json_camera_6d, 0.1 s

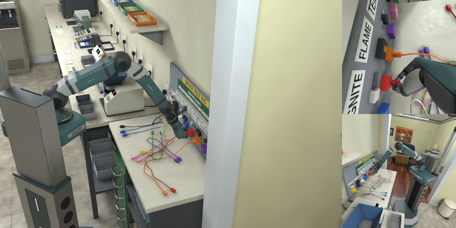R 87 107 2031, 46 16 87, 6 98 -21, 0, tips 14 37 124, 16 59 125, 7 45 62. Base. Camera 2007, 0 -87 -50
{"arm": {"position": [0.087, 0.107, 2.031], "rotation": [0.887, -0.144, -0.440, 0.057, 0.977, -0.206], "gripper": 0.000, "thumb": [0.014, 0.037, 0.124], "index": [0.016, 0.059, 0.125], "middle": [0.007, 0.045, 0.062]}, "base": [0.000, 0.000, 0.000]}

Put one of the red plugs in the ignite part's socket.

{"arm": {"position": [0.097, 0.103, 2.036], "rotation": [0.887, -0.116, -0.448, 0.026, 0.979, -0.203], "gripper": 0.000, "thumb": [0.022, 0.065, 0.111], "index": [0.022, 0.030, 0.111], "middle": [0.007, 0.045, 0.063]}, "base": [0.000, 0.000, 0.000]}
